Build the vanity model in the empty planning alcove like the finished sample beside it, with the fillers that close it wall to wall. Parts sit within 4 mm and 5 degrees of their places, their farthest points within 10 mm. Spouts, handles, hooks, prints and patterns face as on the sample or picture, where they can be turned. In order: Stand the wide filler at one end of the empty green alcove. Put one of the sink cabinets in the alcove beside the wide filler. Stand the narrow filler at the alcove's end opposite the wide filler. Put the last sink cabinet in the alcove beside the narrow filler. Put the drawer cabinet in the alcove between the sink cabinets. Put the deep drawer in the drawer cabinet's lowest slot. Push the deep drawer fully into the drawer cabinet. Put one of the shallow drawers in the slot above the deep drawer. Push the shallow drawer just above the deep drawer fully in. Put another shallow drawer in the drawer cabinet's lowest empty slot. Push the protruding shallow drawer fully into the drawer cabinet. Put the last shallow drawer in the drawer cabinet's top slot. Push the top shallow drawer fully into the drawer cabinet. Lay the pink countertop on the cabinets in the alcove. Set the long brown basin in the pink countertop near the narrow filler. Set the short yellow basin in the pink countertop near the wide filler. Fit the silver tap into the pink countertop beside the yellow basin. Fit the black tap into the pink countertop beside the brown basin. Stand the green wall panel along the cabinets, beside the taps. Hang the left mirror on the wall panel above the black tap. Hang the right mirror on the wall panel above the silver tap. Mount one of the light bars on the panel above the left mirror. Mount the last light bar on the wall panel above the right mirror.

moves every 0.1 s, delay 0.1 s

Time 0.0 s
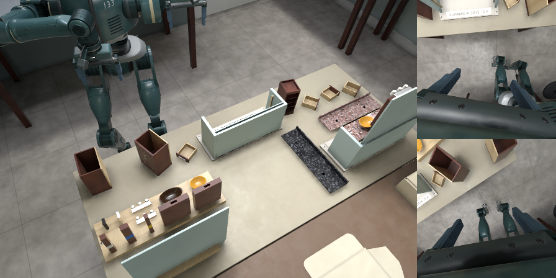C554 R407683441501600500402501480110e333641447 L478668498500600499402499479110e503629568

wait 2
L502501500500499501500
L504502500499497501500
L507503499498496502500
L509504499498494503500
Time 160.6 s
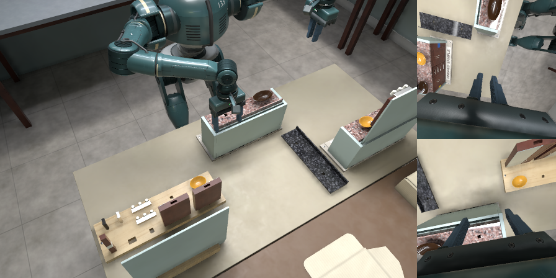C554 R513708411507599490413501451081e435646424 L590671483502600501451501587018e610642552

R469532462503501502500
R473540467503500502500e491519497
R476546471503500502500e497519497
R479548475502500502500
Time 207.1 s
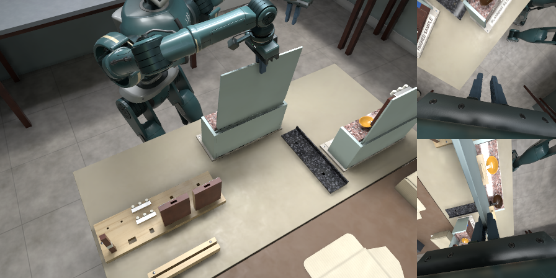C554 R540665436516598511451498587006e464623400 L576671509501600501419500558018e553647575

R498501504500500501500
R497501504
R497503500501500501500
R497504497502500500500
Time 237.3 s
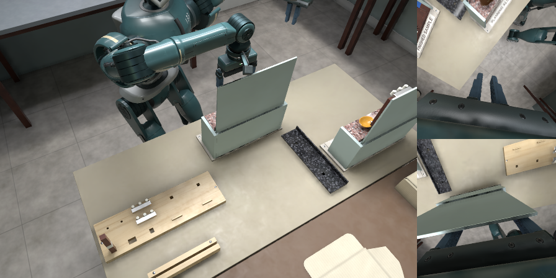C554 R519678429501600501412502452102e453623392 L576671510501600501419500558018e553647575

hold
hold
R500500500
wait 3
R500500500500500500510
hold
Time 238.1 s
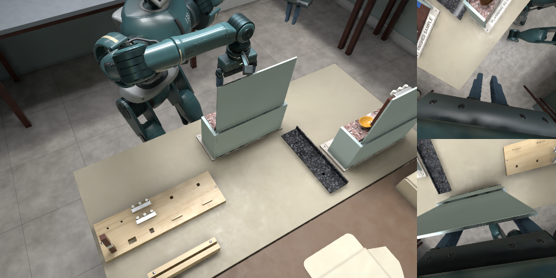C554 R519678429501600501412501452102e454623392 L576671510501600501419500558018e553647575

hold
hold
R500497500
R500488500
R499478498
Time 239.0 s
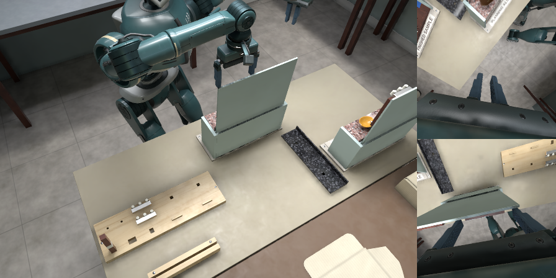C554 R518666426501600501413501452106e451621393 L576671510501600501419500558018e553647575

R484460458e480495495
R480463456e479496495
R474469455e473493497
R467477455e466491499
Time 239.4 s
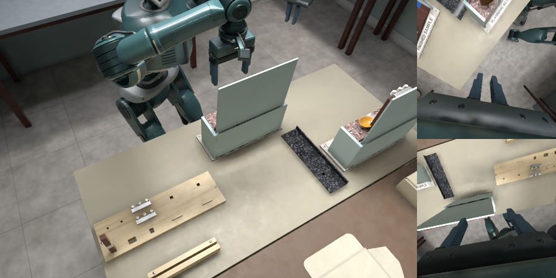C554 R512648408502600501412502452088e442618391 L576671510501600501419500558018e553647575

R460486457e462497494
R456493458499499500500e461506489
R455498458e462512487
R454502460e463516487
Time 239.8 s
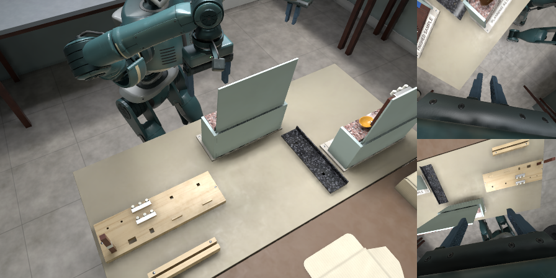C554 R495641389502600500413502451088e426618388 L576671510501600501419500558018e553647575

R454508462e462517489
R456517465e461519491
R460531471e462526490
R466543479e466536487
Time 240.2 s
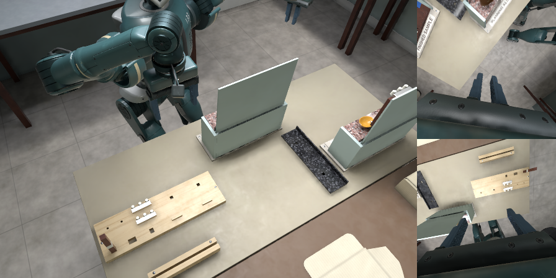C554 R476645372502600500413502451088e409625382 L576671510501600501419500558018e553647575

R473552486
R479556491
R482558495
R483558496
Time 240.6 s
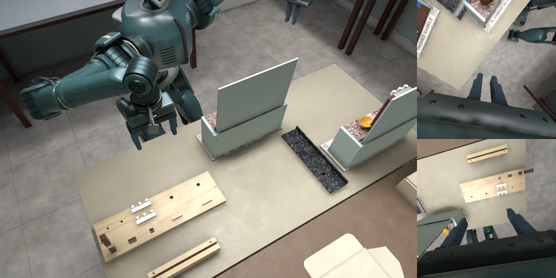C554 R463667365502600500413501451088e395642377 L576671510501600501419500558018e553647575

R482558495
R482558495500500501500
R482558495
R482558495
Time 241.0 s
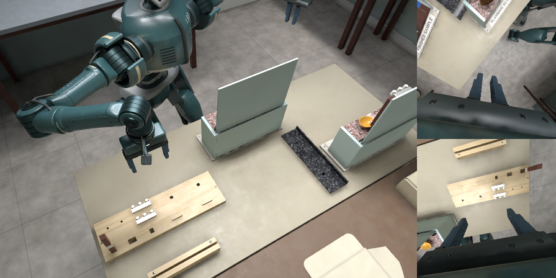C554 R456692363501600500413501451088e385659378 L576671510501600501419500558018e553647575

R482558496
R482558496
R482558495
R483557495e485509511
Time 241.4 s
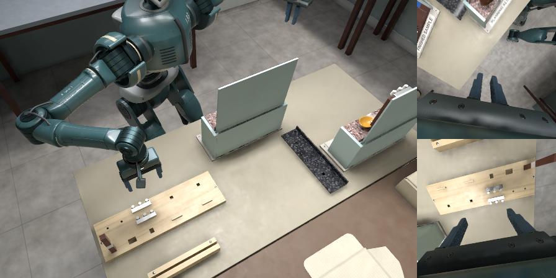C554 R448718361501600500413500451088e376672382 L576671510501600501419500558018e553647575

R483556495e488502509
R485549496e494497504
R489535497
R493521498
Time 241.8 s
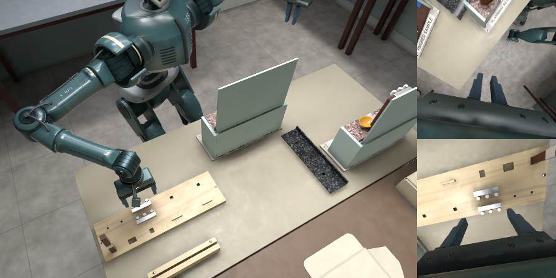C554 R441742358500600500413500451088e372674386 L576671510501600501419500558018e553647575

R497510499
hold
hold
hold
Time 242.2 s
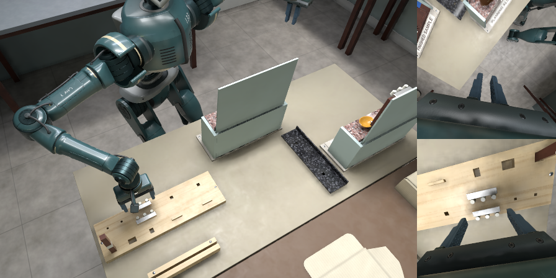C554 R439747358501600499413500451088e372673386 L576671510501600501419500558018e553647575

hold
R500506501
R499512502
R499516502
R500517501
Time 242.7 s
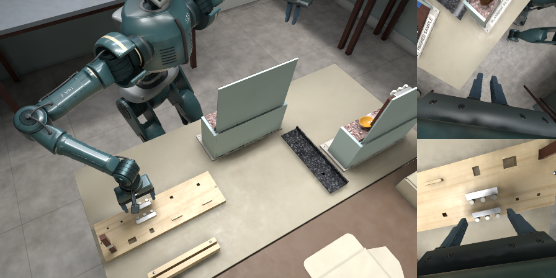C554 R439751358501600499413500451088e372673386 L576671510501600501419500558018e553647575

R500516500
R500514500
R500507500
R500502500500500500479
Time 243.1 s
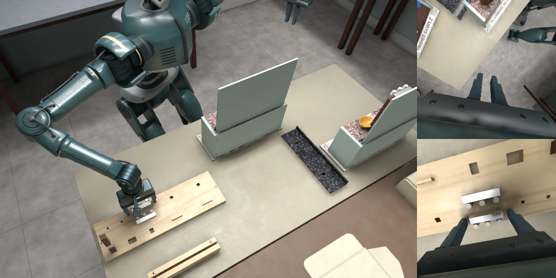C554 R439757358500600499413500451088e374672384 L576671510501600501419500558018e553647575

hold
hold
hold
hold
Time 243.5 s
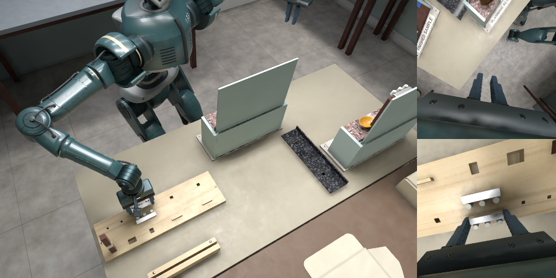C554 R439757358501600499413500451071e375672384 L576671510501600501419500558018e553647575

hold
R500499500500500500494
R500493500
R501484501
R506473505
R512464509
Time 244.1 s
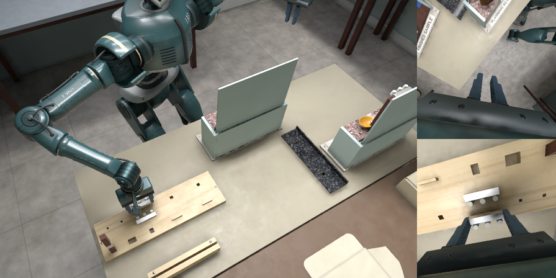C554 R439753359501600499413500451071e373673385 L576671510501600501419500558018e553647575

R517454512
R520447515501500500500
R521444516
R521443516
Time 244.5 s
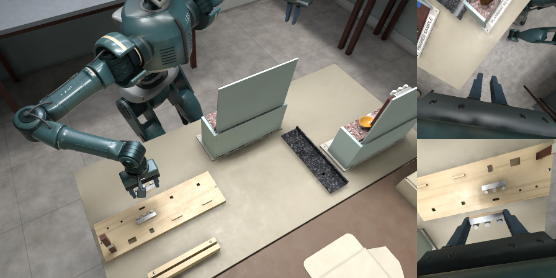C554 R447732365501600500413501451071e373672385 L576671510501600501419500558018e553647575

R521443516
R521443516
R522443516
R522443516
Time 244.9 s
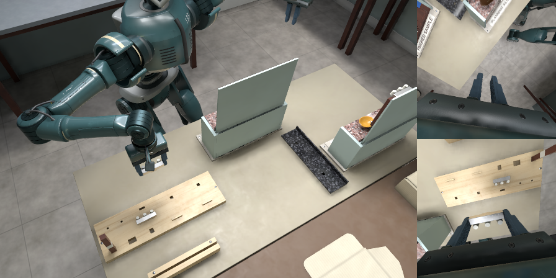C554 R455707372501600500413501451071e380667380 L576671510501600501419500558018e553647575

R521443516
R521444517
R522444517e534469492
R523445518e534465496
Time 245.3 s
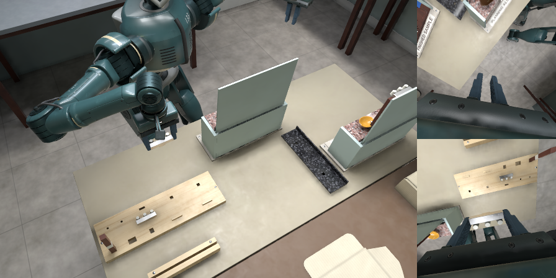C554 R464682379501600500413501451071e393658374 L576671510501600501419500558018e553647575

R528450521e536462500
R534457526e536455507
R541468531e535449515
R546479535e538455517
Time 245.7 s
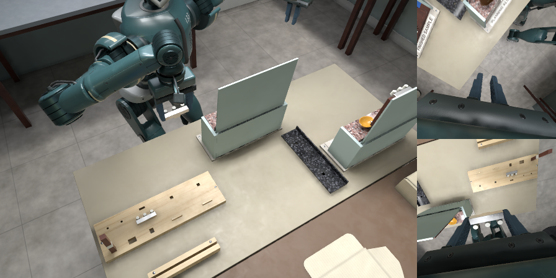C554 R478661390501600500413501451071e409641374 L576671509501600501419500558018e553647575

R548490537e544468515
R550498537e548478515
R550501538e549483518
R550501539e550486521
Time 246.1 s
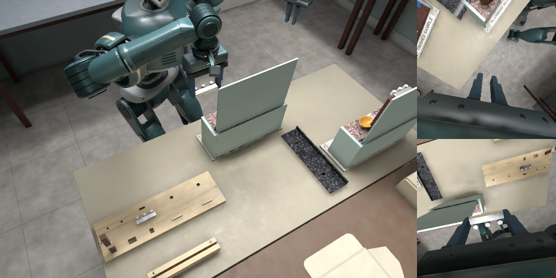C554 R498657406500600500413500451071e428625382 L576671510501600501419500558018e553647575

R550501539500500499500e551488524
R551501538e551492528
R551501538e550495532
R550501538e549499536
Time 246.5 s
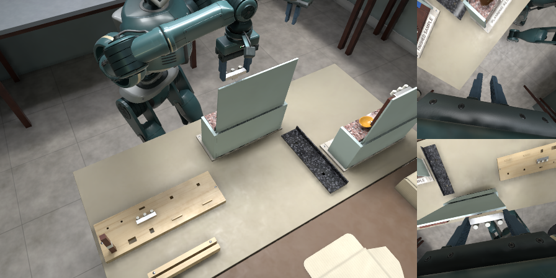C554 R520657423500600500413500451071e450619393 L576671510501600501419500558018e553647575

R550501538e548502540
R550502538
R548502536
R545503533
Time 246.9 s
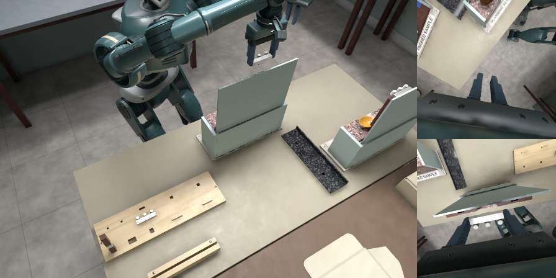C554 R541657440500600500413500451071e471620411 L576671510501600501419500558018e553647575

R536511525
R524521516
R513524505
R506521498
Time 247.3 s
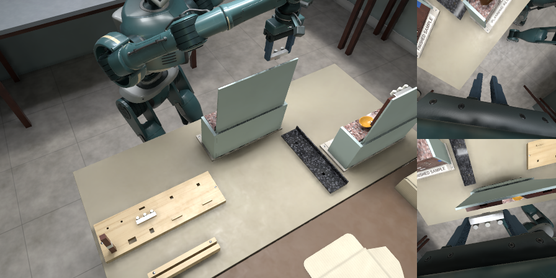C554 R554663450501600500413501451071e484627428 L576671510501600501419500558018e553647575

R502515496
hold
R501502499
hold
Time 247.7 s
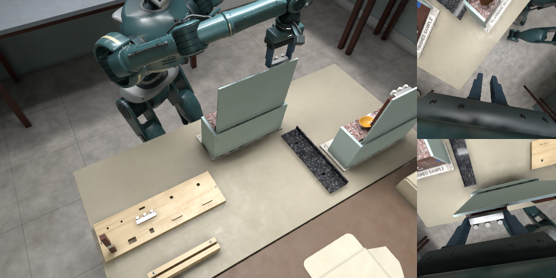C554 R555668449501600501413501451071e485630426 L576671510501600501419500558018e553647575

R500500500
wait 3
R500501500
R500502499501500501500
R501504498
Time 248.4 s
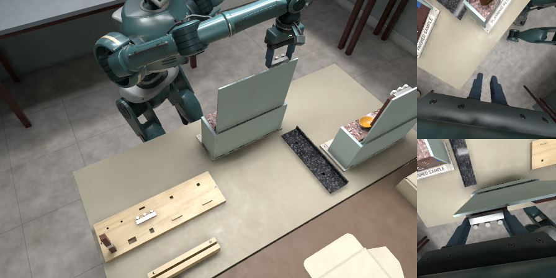C554 R555668449501600501413501451071e485630426 L576671510501600501419500558018e553647575

R501505499
R500505500
R499505500
R499507501
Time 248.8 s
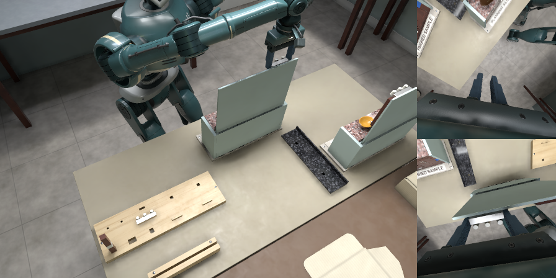C554 R555670449500600502413501451071e486631426 L576671510501600501419500558018e553647575

R501500499
R502501497
R501501498
hold
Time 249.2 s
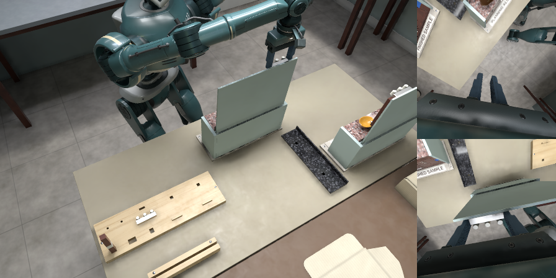C554 R556670448500600502413501451071e486631426 L576671510501600501419500558018e553647575

hold
hold
hold
R500498499
R500496500
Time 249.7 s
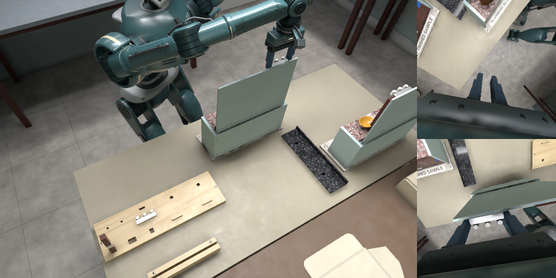C554 R556670448500600501413501451071e486631426 L576671510501600501419500558018e553647575

R500499500
R500503500
R500505500
R500505500
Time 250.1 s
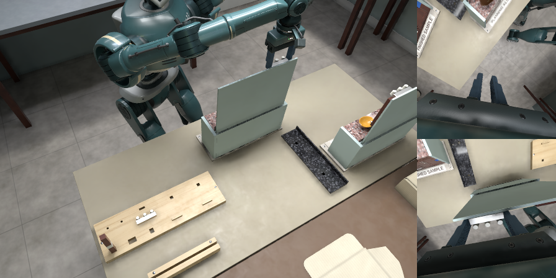C554 R556670448500600501413501451071e486631426 L576671510501600501419500558018e553647575

R500504501
R500504501
R499504502
R499503502
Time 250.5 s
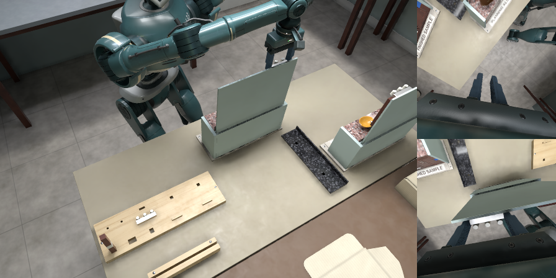C554 R556672449500600501413501451071e486631425 L576671510501600501419500558018e553647575

R499501501
hold
R500501500
hold
R500501500501501500511
hold
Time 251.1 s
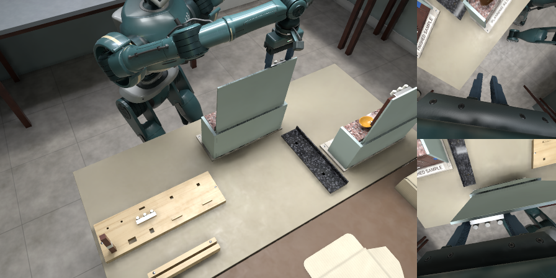C554 R555672449500600501413501451071e486631425 L576671510501600501419500558018e553647575

R500501500500500500500
hold
R500498500
R500489500
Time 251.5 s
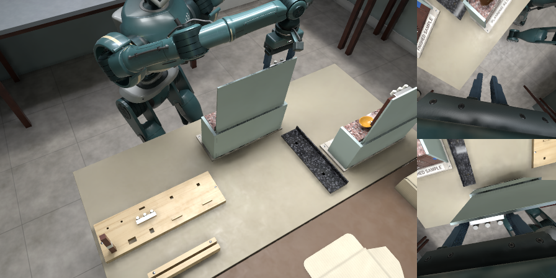C554 R555673449500600502412501452082e486631424 L576671510501600501419500558018e553647575

R498480499
R485480492
R470484483499500500506
R456488473498500499500
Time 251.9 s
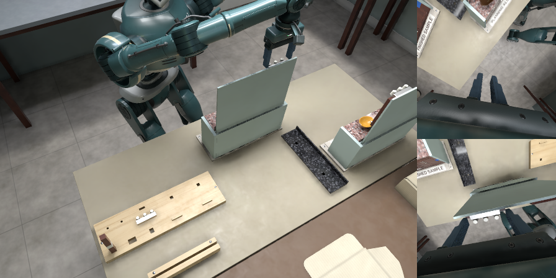C554 R553666448500600502412501452082e484628424 L576671510501600501419500558018e553647575

R449491469498500499500e454480452
R447493468498500499500e450485456
R447494467e450491460
R448495465498500500500
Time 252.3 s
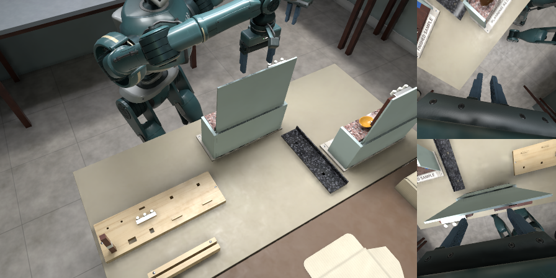C554 R532662435502600498413501452088e465621404 L576671510501600501419500558018e553647575

R449496463498500500500
R450498461498500499500
R451499460e447509474
R451499459498500500500
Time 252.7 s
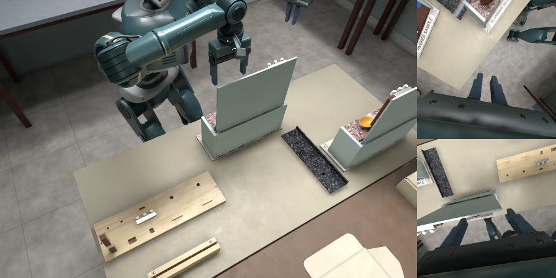C554 R511660419504600496413502451088e443621388 L576671510501600501419500558018e553647575

R452500459498500500500
R452500458498500500500
R453500457498500500500e450522488
R453502458497500500500e451524492
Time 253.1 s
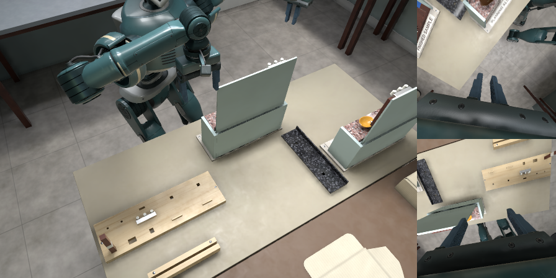C554 R490660402506600493413502451088e421629379 L576671510501600501419500558018e553647575

R453507459497500500500e453530494
R456518460498500500500e456536496
R461529462498500499500
R469540467497500499500
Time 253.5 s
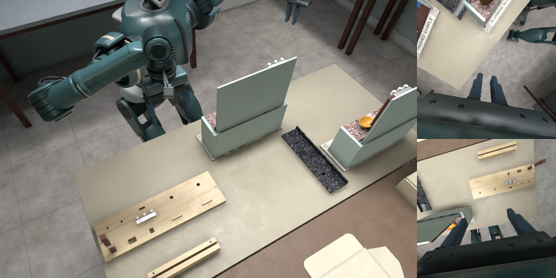C554 R470664384507599490413501451088e400642376 L576671510501600501419500558018e553647575

R476549473
R481555477498500500500
R484557479498500499500
R485557481498500499500
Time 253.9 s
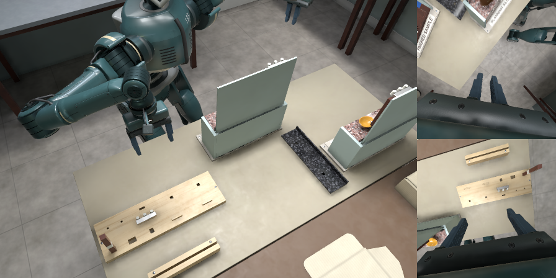C554 R459684371509599487413501451088e386660377 L576671510501600501419500558018e553647575

R485557481497501499500
R485557481
R485557481498500499500e482520516
R485557480498500499500e483518515
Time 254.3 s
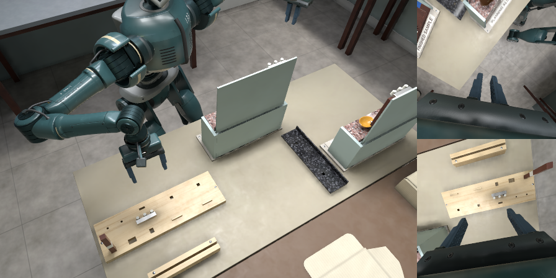C554 R453710363510598483412500452088e375671383 L576671510501600501419500558018e553647575

R486556480498500499500
R486555481498500499500
R486551483498500499500e493496505
R489539487498500499500e498493501
